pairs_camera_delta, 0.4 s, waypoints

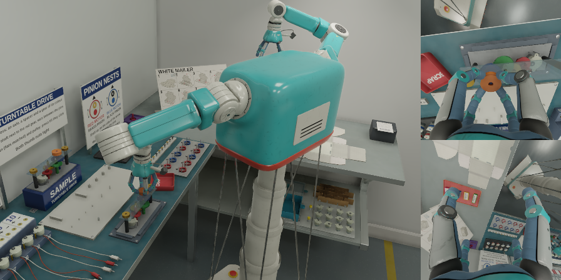R 270 -371 1787, -6 89 46, -71 28 -64, 126, tips 0 -73 123, 72 0 123, 0 72 123, -72 0 123. L -243 182 1440, -4 88 46, 35 45 -82, 30, tips 0 21 122, 21 0 122, 0 -22 122, -22 0 122. Base. Camera 925, 5 -89 -46

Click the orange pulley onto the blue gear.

R: position x=+0 y=-1 z=+0 rotation rx=+0.2 ry=+0.4 rz=-0.8 | L: position x=+0 y=+2 z=+1 rotation rx=-0.6 ry=+0.1 rz=-0.1 grip=+5 thumb thumb_x=+0 thumb_y=+3 thumb_z=+0 index index_x=+3 index_y=+0 index_z=+0 middle middle_x=+0 middle_y=-3 middle_z=+0 ring ring_x=-3 ring_y=+0 ring_z=+0 | base forward=+0 left=+0 turn_left=+0.0
